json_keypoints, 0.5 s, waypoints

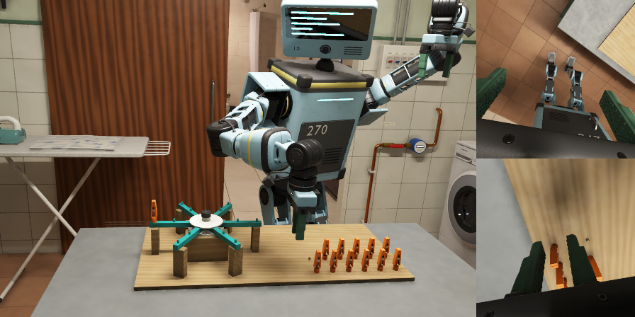R 526 -442 982, 0 0 -100, -93 37 0, 27. L 404 154 1373, 0 0 -100, 0 -100 0, 110. Base. Camera 1293 -1052 1445, -84 47 -27, 47 88 4
{"right": {"points": [525.8, -442.1, 1101.7, 547.3, -450.3, 981.6, 503.9, -432.9, 981.8]}, "left": {"points": [403.9, 153.9, 1493.4, 404.2, 88.7, 1373.5, 403.9, 218.7, 1373.3]}, "base": [0.0, 0.0, 0.000]}

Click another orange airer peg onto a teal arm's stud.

{"right": {"points": [560.5, -397.5, 1077.0, 582.0, -405.6, 956.9, 538.5, -388.6, 957.1]}, "left": {"points": [403.9, 154.1, 1493.2, 404.2, 88.8, 1373.4, 403.9, 218.8, 1373.1]}, "base": [-0.1, 0.1, 0.000]}
